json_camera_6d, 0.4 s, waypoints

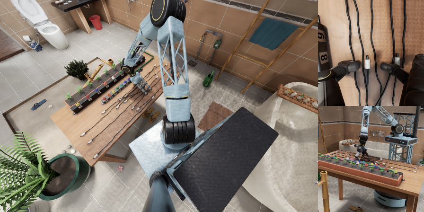R -184 -202 1052, 21 38 90, 72 56 -41, 51, tips 0 -40 158, 30 121 161, 0 34 160, -30 124 158. Base. Camera 829, 0 -49 -87
{"arm": {"position": [-0.184, -0.202, 1.052], "rotation": [0.659, -0.737, 0.153, 0.721, 0.561, -0.407], "gripper": 0.051, "thumb": [0.000, -0.040, 0.158], "index": [0.030, 0.121, 0.161], "middle": [0.000, 0.034, 0.160], "ring": [-0.030, 0.124, 0.158]}, "base": [0.000, 0.000, 0.000]}

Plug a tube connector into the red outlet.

{"arm": {"position": [-0.183, -0.216, 1.028], "rotation": [0.659, -0.737, 0.153, 0.721, 0.560, -0.407], "gripper": 0.048, "thumb": [0.000, -0.037, 0.158], "index": [0.030, 0.125, 0.157], "middle": [0.000, 0.035, 0.160], "ring": [-0.030, 0.125, 0.157]}, "base": [0.000, 0.000, 0.000]}
